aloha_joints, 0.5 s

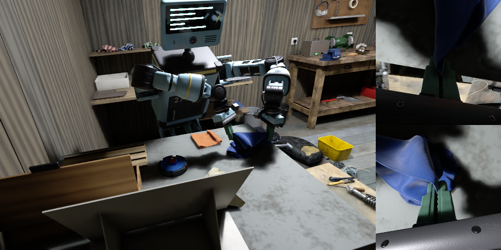R joints 140 15 -112 99 -94 59 61, 546 6 83, 34 16 -93, 44 -90 0, 2. L joints 131 29 -109 80 -78 78 -53, 596 178 55, 0 0 -100, -98 19 0, 2. Torso joints 360. Base. Camera 1285 -496 558, -84 34 -42, 40 91 -7
[2.288, 0.499, -1.896, 1.394, -1.360, 1.370, -0.919, 0.02, 2.437, 0.256, -1.959, 1.732, -1.641, 1.021, 1.058, 0.02, 0.360, 0.000, 0.000, 0.000]

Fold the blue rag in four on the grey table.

[2.386, 0.518, -1.867, 1.459, -1.364, 1.399, -1.028, 0.00, 2.505, 0.206, -1.924, 1.639, -1.507, 1.184, 0.915, 0.04, 0.361, 0.000, 0.000, -0.001]
